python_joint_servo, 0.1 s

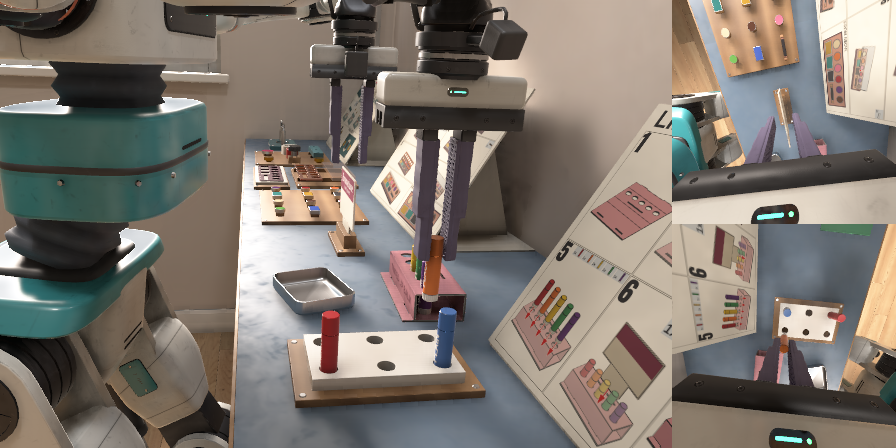R joints 88 42 -85 109 -90 94 -32, 431 -169 120, 0 0 -100, -99 -14 0, 15. L joints 103 51 -94 130 -80 89 -3, 336 179 149, 0 0 -100, 99 14 0, 32. Torso joints 336. Base. Camera 347 -691 293, -3 96 -29, 100 4 4
right.servo_j([1.543, 0.742, -1.480, 1.900, -1.568, 1.640, -0.556])
right.gripper.move(0.015)
left.servo_j([1.799, 0.889, -1.641, 2.263, -1.395, 1.561, -0.060])
left.gripper.move(0.032)
torso.move(0.336)
base.move(0.000, 0.000, 0.000)

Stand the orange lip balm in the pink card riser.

right.servo_j([1.588, 0.647, -1.464, 1.859, -1.523, 1.681, -0.498])
right.gripper.move(0.000)
left.servo_j([1.798, 0.890, -1.640, 2.263, -1.395, 1.561, -0.060])
